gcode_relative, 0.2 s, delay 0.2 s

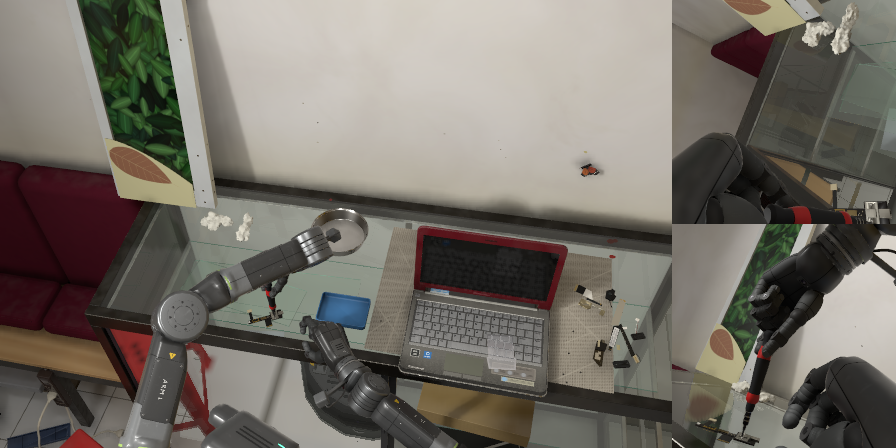R 497 60 46, 38 72 -57, 62 26 74, 6, tips 17 32 106, 18 62 107, 7 44 75, -10 40 66, -21 39 60. L 559 149 124, -26 17 -95, -48 -88 -3, 3, tips 15 -34 124, 16 -59 125, 7 -44 65, -10 -43 58, -22 -41 53. Camera -336 -265 1422, 64 18 -75, 21 -98 -5

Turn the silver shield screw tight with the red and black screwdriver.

T1 G91 G1 X0.0 Y0.0 Z0.0 A0.0 B0.0 C0.0 S6.0
T2 G91 G1 X0.9 Y1.0 Z-0.2 A-0.3 B0.2 C-14.0 S0.0
T2 M100 (thumb) -0.5 -2.8 -1.1
T2 M100 (index) 0.0 1.9 0.1
T2 M100 (middle) 0.0 -0.2 -1.2
